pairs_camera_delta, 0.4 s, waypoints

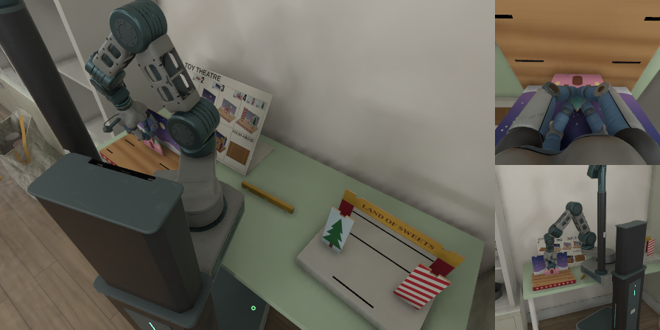R -377 -116 1091, 18 53 83, -14 -82 55, 7, tips 0 -11 157, 11 0 157, 0 15 157, -14 0 157. Base. Camera 809, 0 -71 -71

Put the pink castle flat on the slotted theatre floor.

position x=+3 y=+6 z=+12 rotation rx=+1.2 ry=+0.5 rz=-0.4 grip=-7 thumb thumb_x=+0 thumb_y=+11 thumb_z=-6 index index_x=-18 index_y=-2 index_z=-11 middle middle_x=-1 middle_y=-16 middle_z=-9 ring ring_x=+17 ring_y=-2 ring_z=-9 | base forward=+0 left=+0 turn_left=+0.0
